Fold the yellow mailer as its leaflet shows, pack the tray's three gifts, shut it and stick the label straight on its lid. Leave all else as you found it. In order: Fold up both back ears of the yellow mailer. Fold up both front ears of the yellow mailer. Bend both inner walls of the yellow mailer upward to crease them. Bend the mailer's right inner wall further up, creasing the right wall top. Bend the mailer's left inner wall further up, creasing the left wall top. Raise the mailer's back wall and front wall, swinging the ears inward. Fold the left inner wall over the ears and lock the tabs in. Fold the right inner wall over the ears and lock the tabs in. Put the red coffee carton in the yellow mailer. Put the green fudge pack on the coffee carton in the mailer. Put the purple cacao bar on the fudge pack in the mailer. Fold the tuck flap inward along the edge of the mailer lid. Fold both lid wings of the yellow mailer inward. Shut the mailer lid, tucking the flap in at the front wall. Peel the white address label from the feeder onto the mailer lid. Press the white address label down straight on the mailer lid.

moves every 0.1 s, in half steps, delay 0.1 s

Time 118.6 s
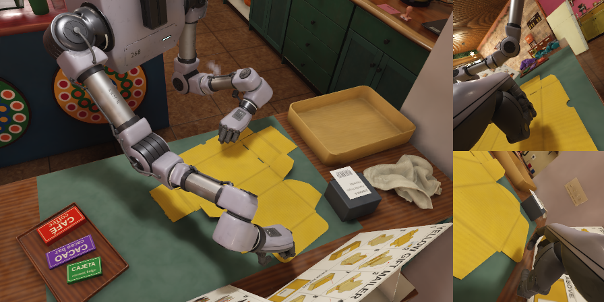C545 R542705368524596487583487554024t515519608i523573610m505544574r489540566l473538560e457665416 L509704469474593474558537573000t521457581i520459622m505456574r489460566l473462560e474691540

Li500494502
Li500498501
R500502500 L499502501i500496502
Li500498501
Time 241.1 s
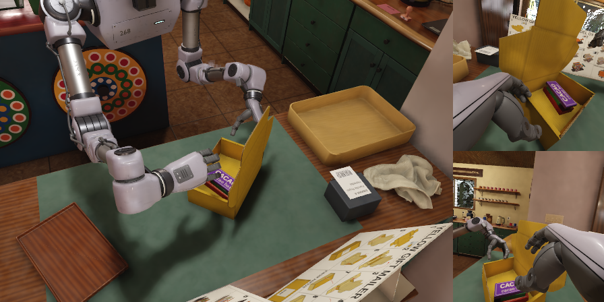C545 R489665407527574562583450524057t515511624i524583626m505583626r486583621l464583610e413664434 L522697467446568451430495571059t515489624i524414625m505417626r486417622l464417609e474691560

R490516502464494486500 Li499510500m500493502
R490516502464492486500 Li499510500
R492516500465492485500 Li499511499
R489518501465492485500 Li499511499
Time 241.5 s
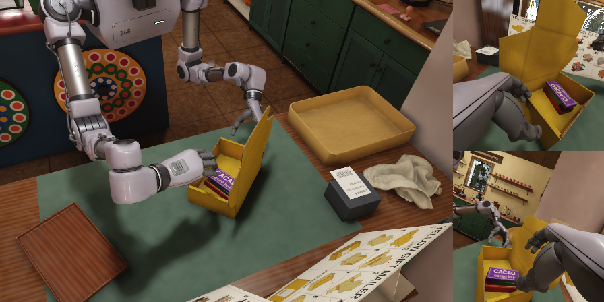C545 R487669406533585542576450542057t515511624i524583626m505583626r486583621l464583610e411667436 L522697467446568451430495571058t515489624i524414625m505418626r486417622l464417609e474691560

R489516501465494485500 Li499512499
R489518501465494485500 Lm500492501
R490520502465494487500 Li499512499
R492536509467494497500 Li499513499m500491501
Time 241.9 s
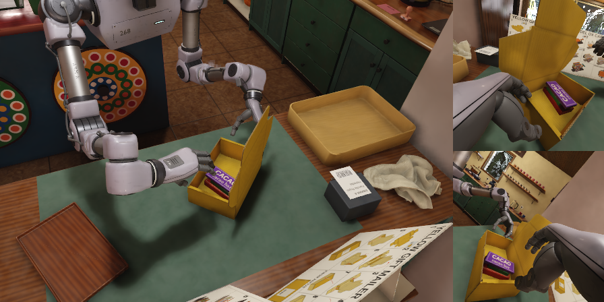C545 R485672405541588522568454557057t515511624i524583626m505583626r486583621l464583610e408671440 L522697467446568451430495571057t515489624i524415625m505418626r486417622l464417609e474691560

R497554519469498507500
R501574528471502517500 Li499513499
R503580532474504522500 Li499514499
R503556524484504518500 Lm500490501
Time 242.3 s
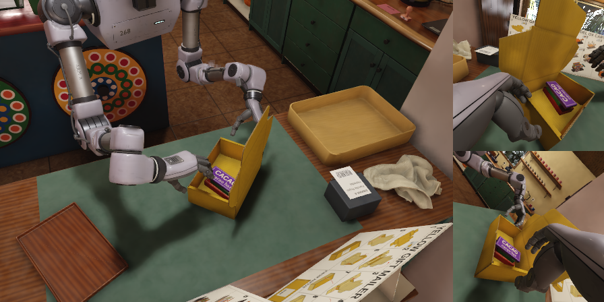C545 R485685408535594502570472566057t515511624i524583626m505583626r486583621l464583610e413678452 L522697467446568451430495571057t515489624i524415625m505418626r486417622l464417609e473691560

R499520510
Li499515499
hold
Li499515499m500489500
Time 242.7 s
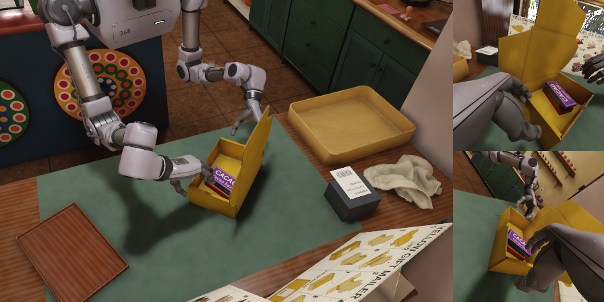C545 R485689410530595497572479566057t515511624i524583626m505583626r486583621l464583610e415679455 L522697467446568451430495571057t515489624i524416625m505419625r486417622l464417609e474691560

Li499515499m500488500
Li499515499m500488501
R497502503 Li499515499
hold
hold
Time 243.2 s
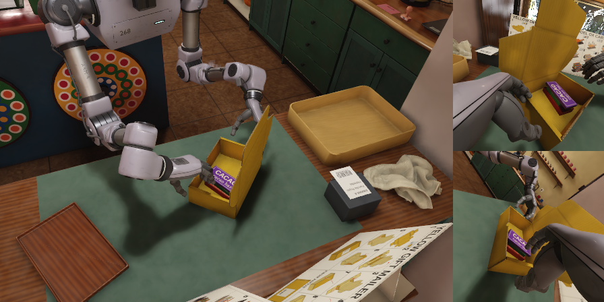C545 R485689410530595497572479566057t515511624i524583626m505583626r486583621l464583610e415679455 L522697467446568451430495571057t515489624i524417626m505418625r486417622l464417609e474691560

Lm500488501
Li499516498
R496518504500498500500 L496510502509500505500
R492546506500496500500 L496508502515500511500
R489564509501496501500 L496508502515502511500m500487502
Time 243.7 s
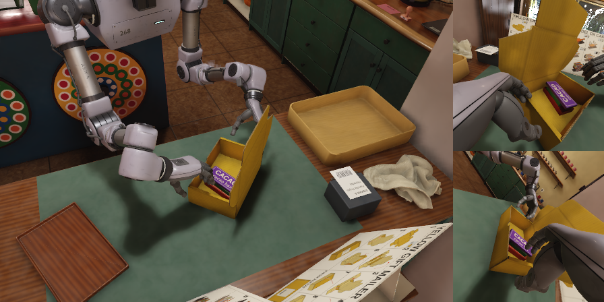C545 R484693411530595497571479567057t515511624i524583626m505583626r486583621l464583610e414679456 L522697466444568453430491570056t515489624i524417625m505418625r486417622l464417609e474691558

R488562508
R486544509500498500500 L494512503506500505500
R482524508500496500500 Li499515499
R481510509
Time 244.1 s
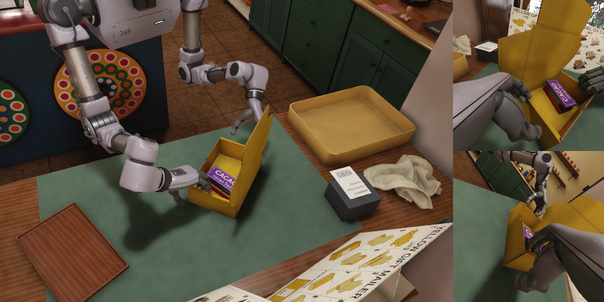C545 R482703412530595499570479569057t515511624i524583626m505583626r486584621l464583610e411682459 L522696466443568454430488570056t515489624i524417625m505418625r486417622l464417609e475691557

R478504515500500500500 Lm500486502
R476502524500504500500
R470500533500506500500r500498500
R469500540501506499500r500499500 Lm500485502
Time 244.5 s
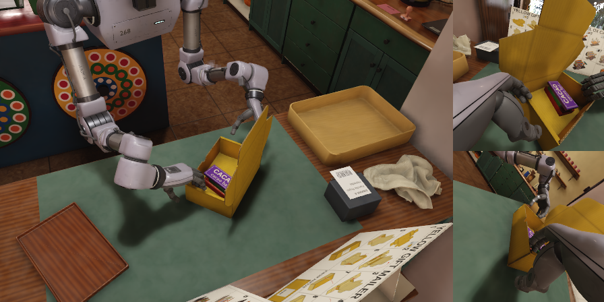C545 R477703416530595498571479567057t515511624i524583625m505583626r486583621l464583610e405684463 L522696466443568455430488571055t515489624i524419626m505419625r486417622l464417609e475691557

R468502544501508499500
R470502545501508499500 Li499512498m500484502
R470502548503508500500i500499500 Lm500484503
R474502547503506500500 Li499510498m500484503
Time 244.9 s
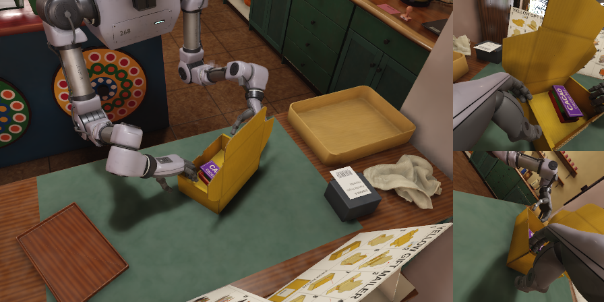C545 R471703425531595497575478563057t515511624i524583625m505583626r486583622l464583610e398688472 L522696466443568455430489571055t515489624i523421626m505418624r486417622l464417609e476691557

R475502548501506499500 Li499509498m500484504
R478502545501506499500 Li499508498
R483502539501506499500 Li499507498
R493498523 Li500503499m500492501
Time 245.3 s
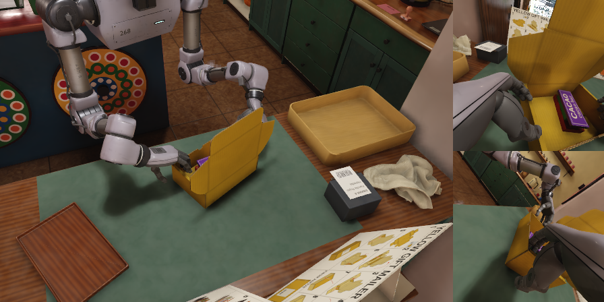C545 R467703434532595496577477559057t515511624i524582625m505583626r486583622l464583610e393690482 L522696467443568454430488570058t515489624i523428624m505404628r486417622l464417609e475691557

R503494503 Li500498501m500498501
R508472488501500499500 Li500494502m500507500
R506436484503500497500 Li501492502m500509499
R499410480504500496500 Li501489502m500511499
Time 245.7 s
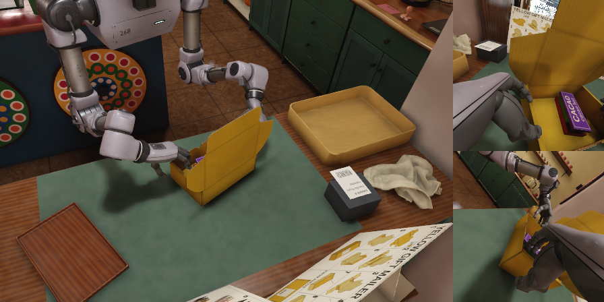C545 R468694433534594497577474558057t515511624i524582625m505583626r486583622l464583610e394690478 L522696467442568454430488570055t515489624i523429624m505410627r486417622l464417609e475691557

R495400473505500488500 Li501487502m500510497
R490404469506502484500 Li501486502m500506498
R487404469508502483500 Li501487501
R489424476506500487500 Li501490501
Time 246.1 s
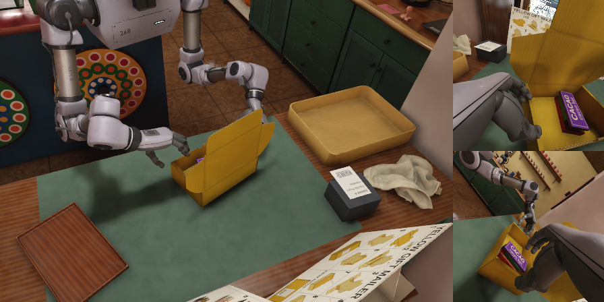C545 R467676428541591500575466556057t515511624i524582625m505583626r486583622l464583610e383684459 L522696467442568454430488570055t515489624i524419625m505417625r486417622l464417609e476691557

R495462487 Li501491500
hold
Li500496500
Li500498500
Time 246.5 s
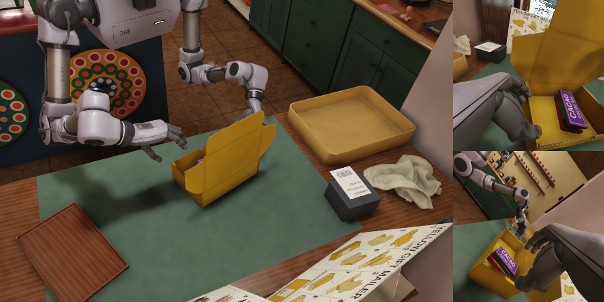C545 R467671426544590501574463556057t515511624i524582625m505583626r486583622l464583610e380681454 L522696466443568454430489571059t515489624i524413625m505417625r486417622l464417609e475691557

Li500499501
R500490492511500502500 L497504503i500500501
R502476480527498506500 L496494504i500501501
R502466472536496508500 L498494496501500499500i500503500
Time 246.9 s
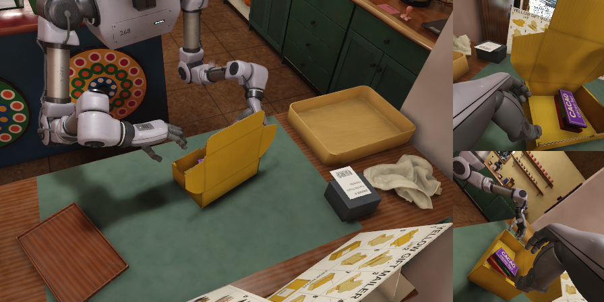C545 R467669425542590509574460553057t515511624i524582625m505583626r486583622l464583610e380679450 L522696467442568455430487570059t515489624i524412626m505417625r486417622l464417609e475691557

R503466470539494508500 L502498486493500493500i500504500
R504466471539494508500 L502506489493502493500i500503499
R503468473537496507500 L501514496
R504466471537496507500 L500516500
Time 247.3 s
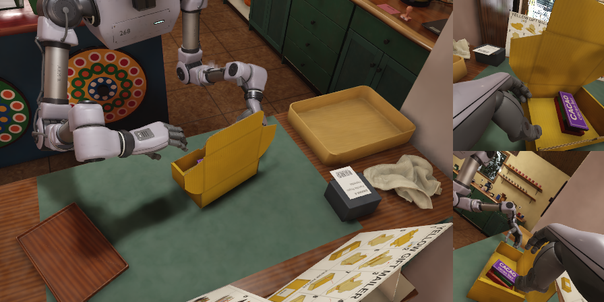C545 R467662420536586535575451544057t515511624i524582625m505583626r486583622l464583610e383672439 L522696465444568453430493571057t516490624i524417625m505418625r486417622l464417609e474691556

R503468473536496508500 L500516500500500500500
R503468473537494510500 L499516501
R502470474536496508500 Lt496498500
R506476476533500508500 Lt495497500
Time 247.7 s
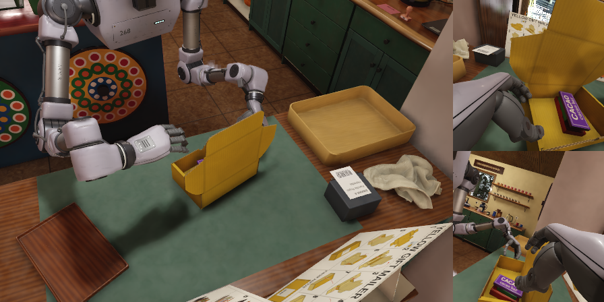C545 R468655415530576558577445532057t515511624i524582625m505583626r486583622l464583610e389667433 L523697465444568452431493572059t518491624i524418625m505418625r486417622l464417609e475691557

R509486478527504509500 Li500499501
R516494479526510510500 Lt494496500
R522498476526518513500
R526498475526522516500 Lt493495500
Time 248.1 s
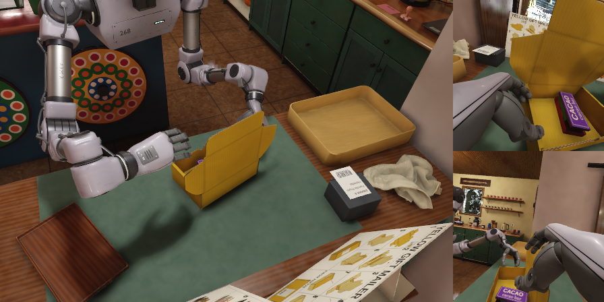C545 R472652410529564571584447513057t515511624i524582625m505583626r486583622l464583610e393665431 L523697465444568452430494571058t518491624i524418626m505418625r486417622l464417609e475691557

R527498476526522516500
R527500476526520516500 Lt492495500
R526500475528520514500 Lt491494500
R524500476528522514500
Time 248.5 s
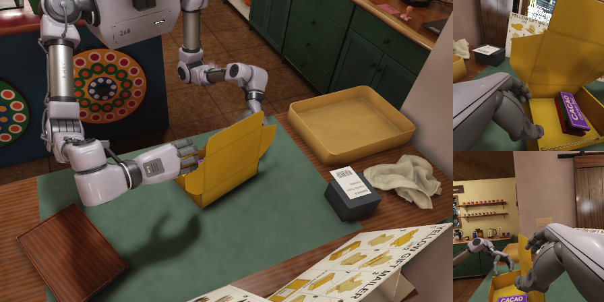C545 R477651405533554577589455494057t515511624i524582625m505583626r486583622l464583610e396665431 L523696465444568452430493571058t518491625i524418626m505418625r486417622l464417609e475691557

R526500478528522517500 Lt490494499i500498500
R534502493516512512500 Lt495495499i500501499
R545504514505500507500 Lt497491499i500505499m500502500
R551508533494490503500 Lt498485499i499508500m500504500
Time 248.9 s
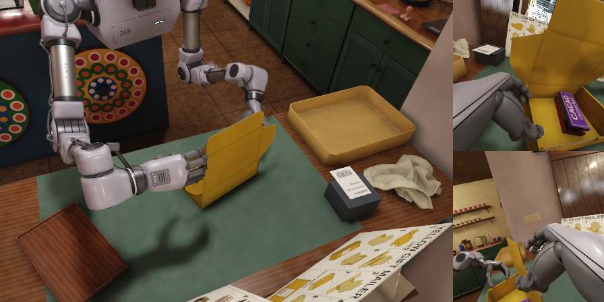C545 R485651404535547581591465480057t515511624i524582625m505583626r486583622l464583610e402665432 L522697465444568452430493571058t518491624i524418625m505418625r486417622l464417609e475691557

R554512541490484502500 Lt498487499i500506500m500502500
R553510540486482501500 Lt497491499i500504500
R549510539484484499500 Lt497497500i500502500m500499500
R540508534486486501500 Lt497499500i500501500m500498500
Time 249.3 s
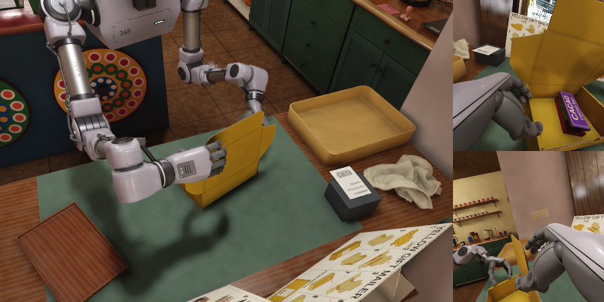C545 R495654412526554580593464494057t515511624i524582625m505583626r486583622l464583610e416665436 L523697465444568452430493572051t519485624i524419625m505420625r486417622l464417609e475691557

R531508525489490501500 Lt496500500
R519504515493494499500 Lt496501500
R506502508497498500500 Li500500501m500499500
Lt496501500
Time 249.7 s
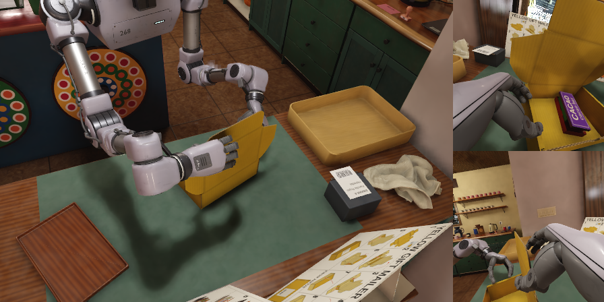C545 R500655416522558578593464501057t515511624i524582625m505583626r486583622l464583610e422664438 L523697464444568452430494572052t519486624i524419626m505418625r486417622l464417609e475691557

R497502500 Lt496502500i500499500
hold
hold
R499498501490494496500
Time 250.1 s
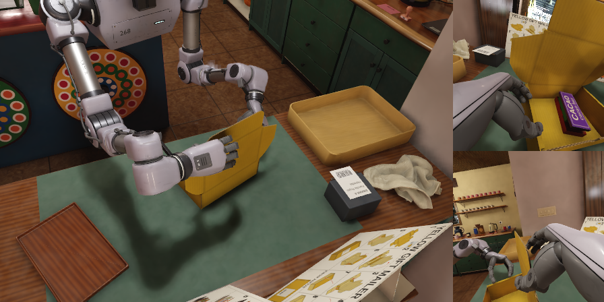C545 R500655415522559578593464501057t515511624i524582625m505583626r486583622l464583610e422664438 L523697464444568452430494572052t519486624i524419625m505418625r486417622l464417609e475691557

R500496503474488493500
R502496504466484490500
R500496506466482490500
R499496507467486489500
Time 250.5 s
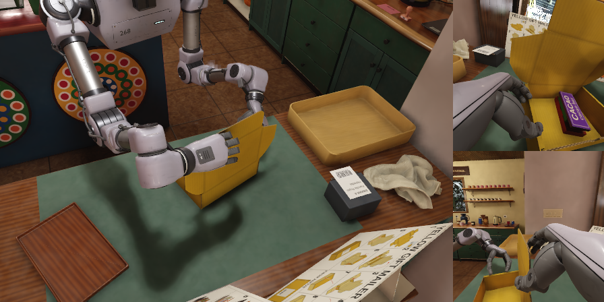C545 R500655415518572567590460518057t515511624i524582625m505583626r486583622l464583610e426661437 L523697464444568452430494572052t519486624i524419625m505418625r486417622l464417609e475691557

R498496509465490485500
R493498510468494482500 Lt496502500
R491500513469496477500i500501500
R489502515468498476500
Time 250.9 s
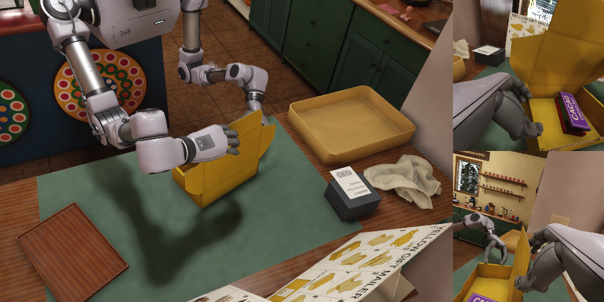C545 R499654416526583549583455532058t517510624i524583625m505583626r486583622l464583610e426664440 L523697464444568452430494572053t519486624i524419625m505418625r486417622l464417609e475691557

R489502515468498476500t498501500
R491502513471498476500t497501500
R489504512471496476500t496501500
R488508513469496477500
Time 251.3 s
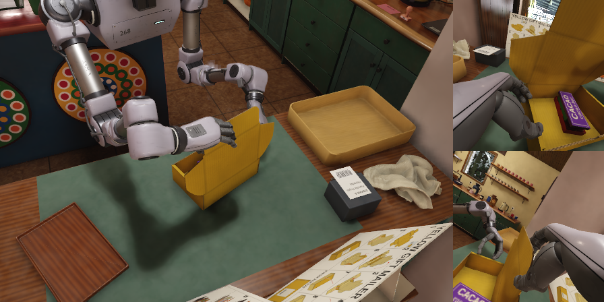C545 R498654418541586530574449543057t518511624i524584625m505583626r486583622l464583610e422670445 L523697465445568451430494571053t519487624i524419625m505418625r486417622l464417609e475691557

R488508513468496476500t495500500i500499500
R489508512468494476500i500498500
R489510512468494476500t495499500 Lt500502500i500498500m500499500
R491510510469496477500i500498500
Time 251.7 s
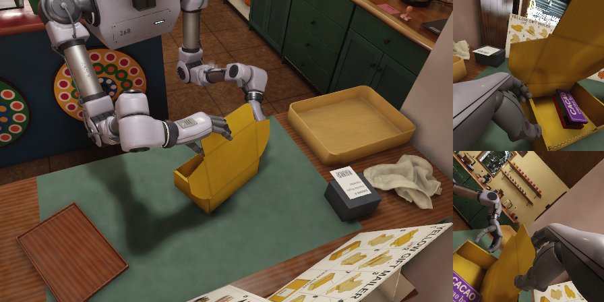C545 R497656420556582513564448557057t516511625i524584625m505583626r486583622l464583610e417675450 L523697464445568451430495571055t515488624i524418625m505418625r486417622l464417609e474691557

R491512510466496477500i500498500 Li500498501
R492512509466496477500t495500499i500498500
R493514510468496479500t494500499i500498500
R493518510475496486500
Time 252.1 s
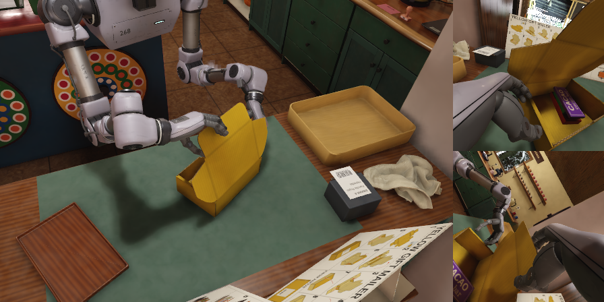C545 R496658421569573497554452568058t516510625i524583625m505583626r486583622l464583610e412680456 L523697465445568451430495571057t515489624i524417625m505417625r486417622l464417609e474691557

R493522507
R497528503t494501499
R499530501
R501532499 L494514503i500501500
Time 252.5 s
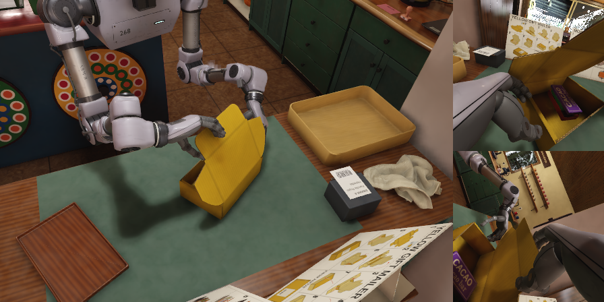C545 R495662422571571494552454571057t512510624i524582625m505583626r486583622l464583610e410682459 L523697464445568451430495571058t515489624i524416626m505417625r486417622l464417609e474691557

R503528497t498501500i500499501 Li500502500
R503522497t500501501
Li500504500
Rt501500500
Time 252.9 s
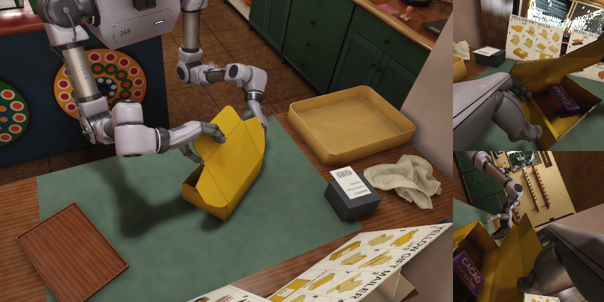C545 R496666421570571494552454572057t512511624i524583626m505583626r486583622l464583610e409682460 L523697464446568451430495571058t515489624i524415625m505417625r486417622l464417609e474691557

R500502500t502500500
R500488500504500504500 Li500505500
R501472499512500508500t502500500
R500460497516500509500i500498499 Li499506500
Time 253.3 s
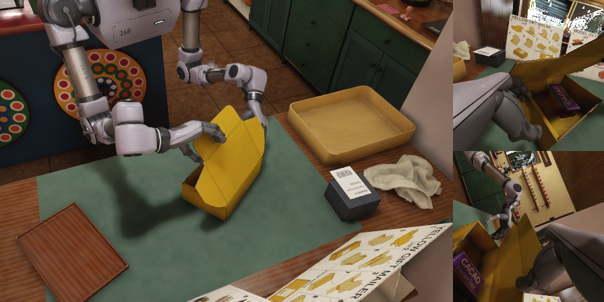C545 R496663421569573496554453570057t515510624i524582626m505583626r486583622l464583610e411681458 L523697464445568451430495571057t515489624i524417625m505417625r486417622l464417609e474691557

R498456496517500511500 Li500504501
R478468483516500509500
R457484464513500506500t498502500i500501500
R440496450510500504500 Li500499500
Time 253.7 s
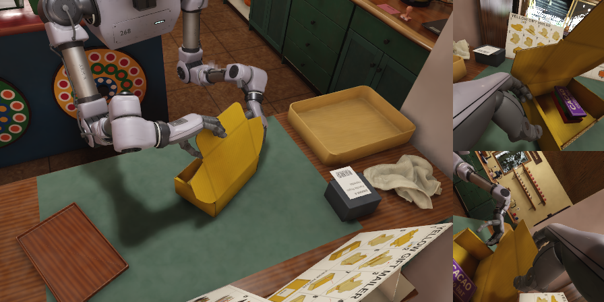C545 R492657418564577505557449564057t516510624i524581625m505583626r486583622l464583610e408677449 L522699465445568452430494572056t515489624i523421626m505417625r486417622l464417609e474691557

R438498446510498504500i500501500 L499498499i500497499
R441498449511498502500t498501500 L507476501497504500500
R442500450511500502500t499500500i500501500 L513452506493510499500i500498500
R457502461519498506500t501499500 L516448509487518499500
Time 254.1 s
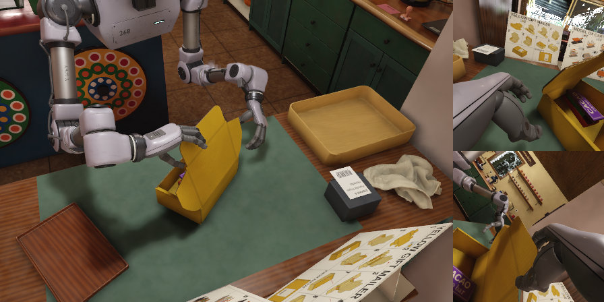C545 R478657406562578512559445559056t514512624i524582625m505583626r486583622l464583610e390671437 L523692466443567453434496575057t515489624i524417625m505417625r486417622l464417609e478691559

R478504474529496513500t501499500 L516462512482526499500
R492504482535496515500 L519472515477530501500
R495504485536496514500 L519476515477532501500
R492504485536496514500 L518476513477532501500
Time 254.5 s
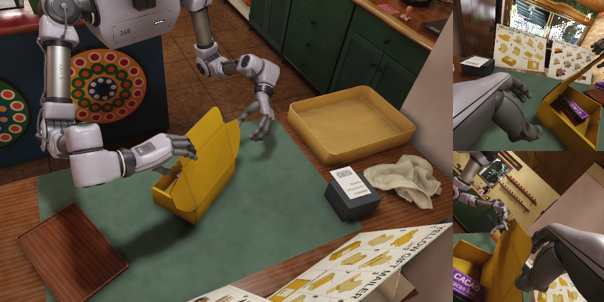C545 R476657403554578531562438548057t515511624i524583625m505583626r486583622l464583610e391667432 L526687468434561456449506586057t515489624i524417625m505417625r486417622l464417609e499688572

R492504485535496515500 L516476512477530501500
R494504483535494515500 L518476513477530501500
R494504483536494514500 L518476513477530501500
R494504483538496515500 L518476513477532498500
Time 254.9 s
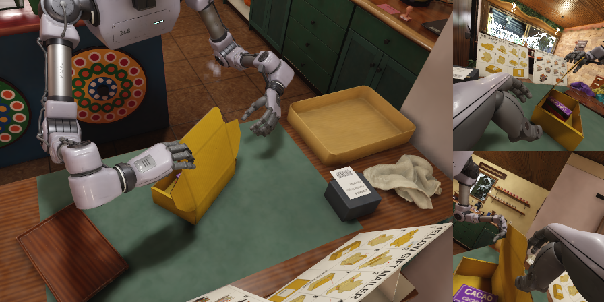C545 R474658401545573552567434534057t515511624i524583625m505583626r486583622l464583610e395663429 L529681471425554463469521593057t515489624i524417625m505417625r486417622l464417609e515681579

R492504485535496515500 L518476513479532500500
R494504489523498510500 L516474512477530501500
L516474512477530501500
R500500500501500501500 L516476512479532500500
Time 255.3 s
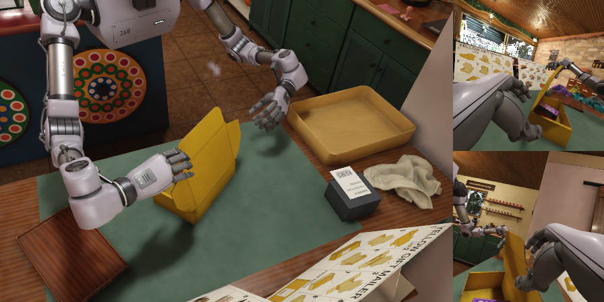C545 R472658399538565565572434524057t515511624i524583625m505583626r486583622l464583610e397660427 L532676474418550472490536593057t515489624i524417625m505417625r486417622l464417609e525675576

R500500500 L516476512479532500500
L515474511479532500500
L515472511479530500500
L525464496477524495500
